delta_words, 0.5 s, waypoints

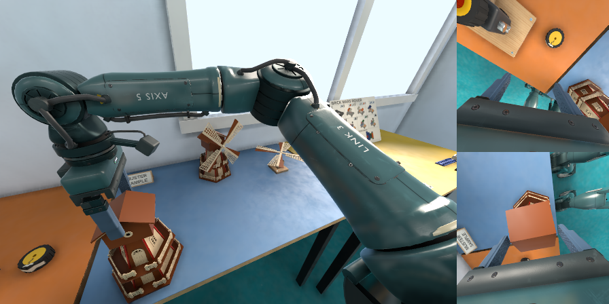R -211 245 206, 0 100 1, 37 0 -93, 99. L -469 279 100, 1 100 0, 73 -1 68, 87. Base. Camera 450, 0 50 87, 100 0 0

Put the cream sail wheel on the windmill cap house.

R right 11 up 31 away 10 tipaway 0 close 40 L right 0
